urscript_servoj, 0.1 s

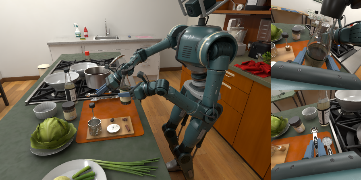R joints 68 1 -80 71 15 -69 -107, 641 64 85, 81 5 -58, 6 -100 0, 13. L joints 6 13 5 122 -130 64 -28, 509 177 130, 77 -56 -32, -58 -81 1, 57. Torso joints 465. Base. Camera 587 939 513, -16 -88 -44, -98 18 -1
servoj([1.1800, 0.0253, -1.4001, 1.2334, 0.2564, -1.2047, -1.8615]) # right
rq_move(225) # right
servoj([0.1014, 0.2275, 0.0917, 2.1256, -2.2602, 1.1216, -0.4881]) # left
rq_move(122) # left
set_torso([0.465])
set_base([0.000, 0.000, 0.0000])

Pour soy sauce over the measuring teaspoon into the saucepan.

servoj([1.1799, 0.0256, -1.4003, 1.2358, 0.2553, -1.2057, -1.8600]) # right
rq_move(237) # right
servoj([0.1001, 0.2276, 0.0920, 2.1270, -2.2591, 1.1203, -0.4887]) # left
rq_move(150) # left
